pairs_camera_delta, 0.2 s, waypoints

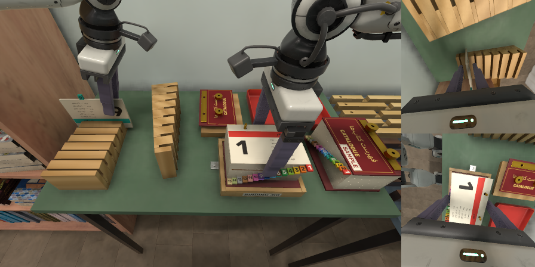R 135 25 405, 0 65 76, 2 -76 65, 114. L -226 -72 482, -26 62 74, 0 77 -64, 30. Base. Head 0 50. Camera 420, 0 -64 -77

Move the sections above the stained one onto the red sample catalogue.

R: position x=+0 y=+4 z=+4 rotation rx=+0.1 ry=+0.0 rz=+0.1 | L: position x=+0 y=+5 z=+6 rotation rx=+0.1 ry=-0.3 rz=-0.4 grip=-4 | base forward=+0 left=+0 turn_left=+0.0
